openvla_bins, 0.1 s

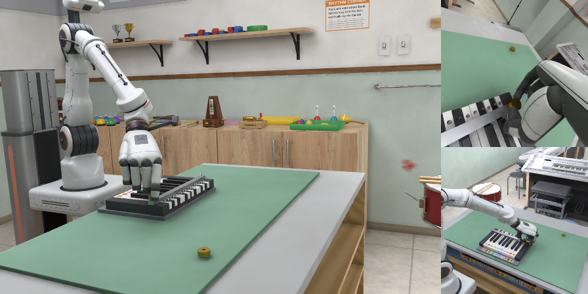R -181 144 1148, 6 99 12, 25 10 -96, 8, tips 25 46 154, 25 87 156, 9 64 89, -15 61 79, -31 60 72. Base. Camera 387, -4 -98 -17

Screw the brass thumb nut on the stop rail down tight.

128 128 128 128 128 128 24 128 126 128 128 130 128 128 128 128 128 128 128 128 128 128 128 128 128
